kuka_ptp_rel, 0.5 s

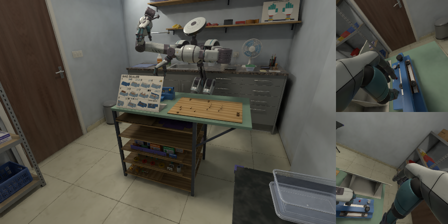R joints 128 48 -52 110 -102 111 -127, 650 -221 1369, -1 0 -100, 100 0 -1, 119, tips 21 -14 152, 30 130 154, 6 130 155. L joints 119 38 -87 116 75 -60 28, 648 -57 1033, 1 0 -100, -58 82 0, 29, tips 21 -33 153, 34 -83 154, 9 -83 154. Torso joints 423. Base. Camera 1874 995 1395, -71 -57 -41, -61 79 -4

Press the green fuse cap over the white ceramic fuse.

R: PTP_REL {A1 -0.25, A2 0.02, A3 -0.12, A4 -0.08, A5 -0.14, A6 -0.20, A7 -0.10}
L: PTP_REL {A1 4.20, A2 2.27, A3 2.80, A4 8.67, A5 2.85, A6 -4.37, A7 6.60}
L: GRIP(60.2)
L: SET_thumb({thumb_x -0.2, thumb_y 12.0, thumb_z 0.1})
L: SET_index({index_x 0.0, index_y -12.0, index_z 0.0})
L: SET_middle({middle_x 0.0, middle_y -12.5, middle_z 0.0})
SET_torso({t1 1.2})
